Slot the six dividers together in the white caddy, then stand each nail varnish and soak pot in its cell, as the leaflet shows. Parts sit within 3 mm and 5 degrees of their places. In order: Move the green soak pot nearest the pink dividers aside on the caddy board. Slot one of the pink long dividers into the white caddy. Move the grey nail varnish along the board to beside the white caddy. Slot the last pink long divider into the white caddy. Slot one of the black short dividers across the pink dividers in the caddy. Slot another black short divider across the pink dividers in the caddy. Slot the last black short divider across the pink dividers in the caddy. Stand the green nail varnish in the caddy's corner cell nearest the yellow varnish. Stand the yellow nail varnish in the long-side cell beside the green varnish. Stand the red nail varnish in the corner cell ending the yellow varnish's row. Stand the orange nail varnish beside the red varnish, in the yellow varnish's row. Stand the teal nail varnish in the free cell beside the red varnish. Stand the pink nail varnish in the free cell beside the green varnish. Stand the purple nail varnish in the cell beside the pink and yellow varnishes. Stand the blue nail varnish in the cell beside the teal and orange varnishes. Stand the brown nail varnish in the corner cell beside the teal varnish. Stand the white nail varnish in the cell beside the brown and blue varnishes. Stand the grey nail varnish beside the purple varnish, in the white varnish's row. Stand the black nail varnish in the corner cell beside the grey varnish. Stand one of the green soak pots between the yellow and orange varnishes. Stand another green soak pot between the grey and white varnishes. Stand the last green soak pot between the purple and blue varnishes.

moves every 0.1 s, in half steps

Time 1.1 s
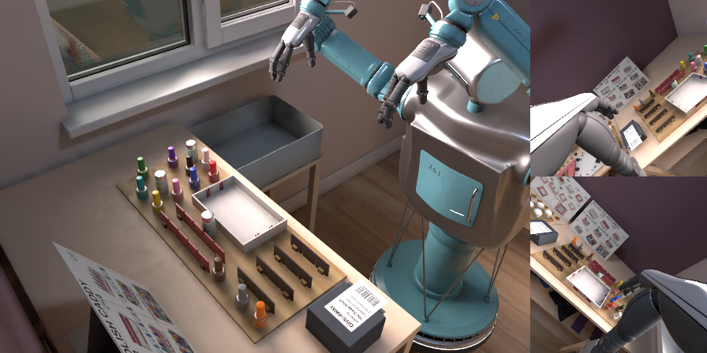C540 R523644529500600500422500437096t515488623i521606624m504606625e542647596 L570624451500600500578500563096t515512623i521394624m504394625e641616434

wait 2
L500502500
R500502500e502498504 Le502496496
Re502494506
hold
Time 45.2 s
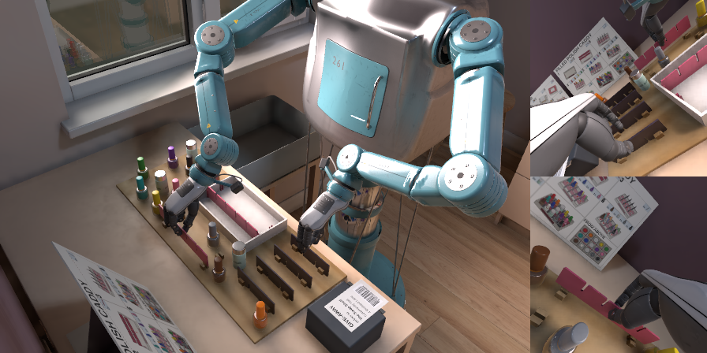C540 R454712456492600495416491447000t515541624i516555626m507543571e473631535 L530712443493600494570509571014t515473625i515432625m506457574e594638411

Rm500500497
R500500500
Rm500500497
R500496500
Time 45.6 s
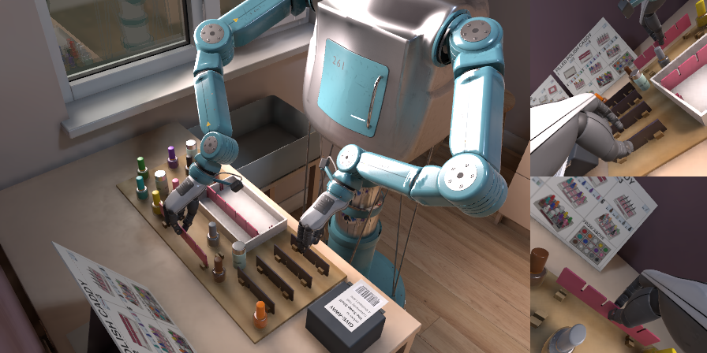C540 R454712456492600496416491447000t515541625i516554626m507543567e472630535 L530712443493600494570509571014t515473625i515432625m506457574e594638411

R504480504
R510460510m500500497
R533432527
R558416547498500500500e462448542
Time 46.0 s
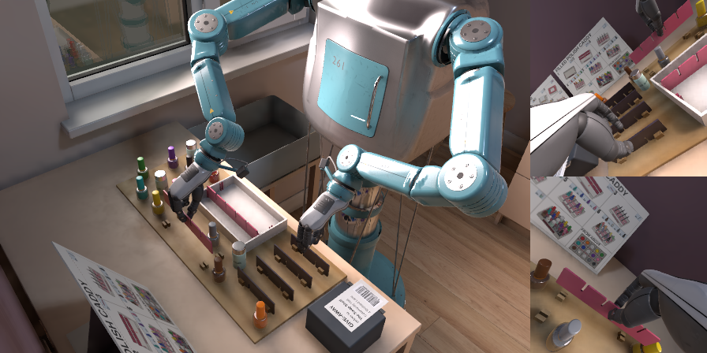C540 R459702459492600495416490447000t515541625i516554626m507543564e469625538 L530712443493600494570509571014t515473625i515432625m506457574e594638411

R583432568498500502500m500501498e468458543
R598462580498498502500e480482537
R602486584e489504529
R600498582500500500500e497516518
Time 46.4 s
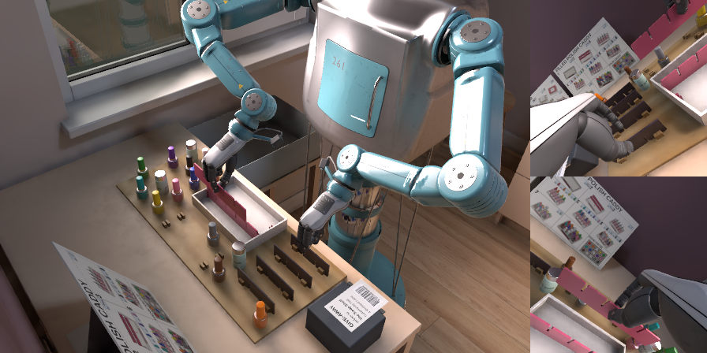C540 R478694475490599493417488446000t515541625i516554626m507545563e464620546 L530712444493600494570509571014t515473625i515432625m506457574e594638411

R589506572500500502500e504524506
R571514559e508528500
R544542536500500500500e512536495
R521568515e516542493
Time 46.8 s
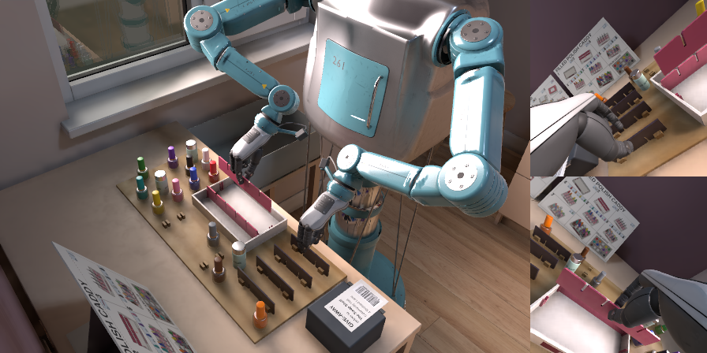C540 R491700486489599492417487446000t515541625i516554626m507545563e465626547 L530712444493600494570509571014t515473625i515432625m506457574e594638411

R506568504
R502552502
R500528500
R500510500
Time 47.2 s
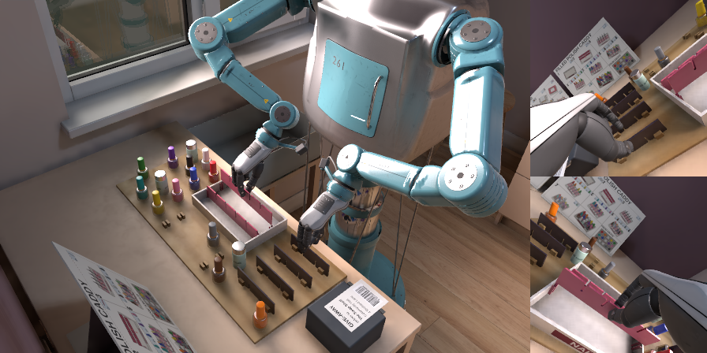C540 R491709486489599492417487446000t515541625i516554626m507545563e468633547 L530712444493600494570509571014t515473625i515432625m506457574e594638411

hold
hold
R500500500
R500504498500498498500
R500506496498498498500
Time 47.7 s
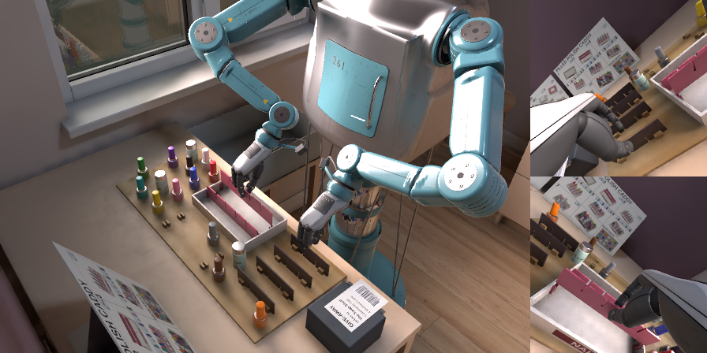C540 R491709485490599492417488445000t515541625i516554626m507545563e468633547 L530712443493600494570509571014t515473625i515432625m506457574e594638411

R500508498
R500510500
R500510500
R498508502
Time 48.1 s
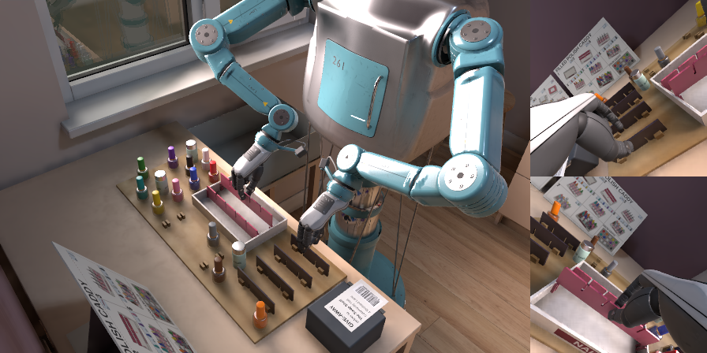C540 R491711485491599491417487445000t515541625i516554626m507545563e468634547 L530712443493600494570509571014t515473625i515432625m506457574e594638411

R498506504
R496506504
R498506500
R502508498
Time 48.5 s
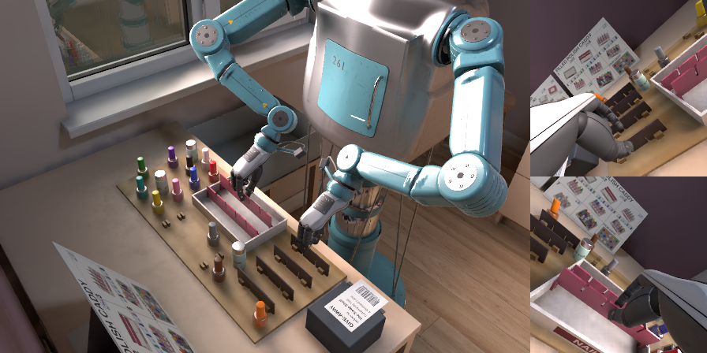C540 R491713486491599491417487446000t515541625i516554626m507545563e468635548 L530712443493600494570509571014t515473625i515432625m506457574e594638411

R502510498
R500512500
R500512500e502500494
R502512500
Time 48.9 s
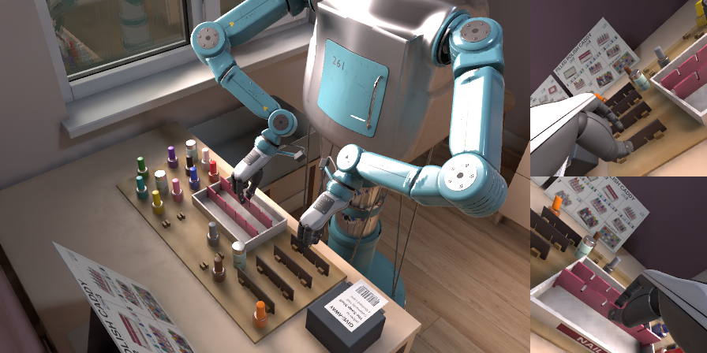C540 R491715486491599491417487445000t515541625i516554626m507545563e469636547 L530712444493600494570509571014t515473625i515432625m506457574e594638411

R500510498
R500512500
R500512500
R500508500
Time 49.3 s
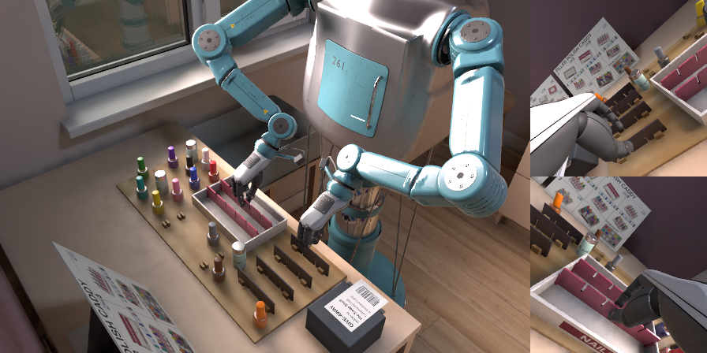C540 R491718486491599491417487445000t515541625i516554626m507545563e469637547 L530712443493600494570509571014t515473625i515432625m506457574e594638411

hold
hold
hold
R502502500e505528528
Re512556553
